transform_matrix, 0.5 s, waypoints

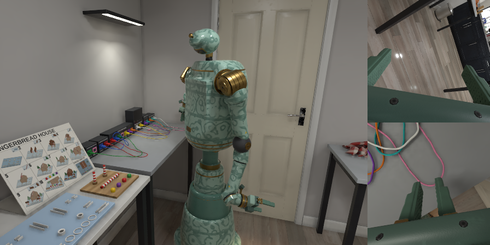R -74 -629 954, 13 -23 -96, -88 -48 -1, 21. L -166 320 691, -90 31 -32, -2 69 72, 110. Base. Camera 638 1128 1437, -37 -89 -26, -93 38 1
right matrix: 0.462 -0.877 0.134 -0.074 -0.846 -0.481 -0.228 -0.629 0.265 -0.008 -0.964 0.954; gripper: 0.021
left matrix: -0.443 -0.016 -0.896 -0.166 -0.651 0.694 0.309 0.320 0.617 0.720 -0.318 0.691; gripper: 0.110
base: 0.000 0.000 0.000

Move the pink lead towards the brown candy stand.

right matrix: 0.426 -0.900 0.094 -0.091 -0.881 -0.436 -0.183 -0.627 0.206 -0.005 -0.979 0.929
left matrix: -0.443 -0.017 -0.896 -0.166 -0.651 0.693 0.309 0.320 0.616 0.720 -0.318 0.691
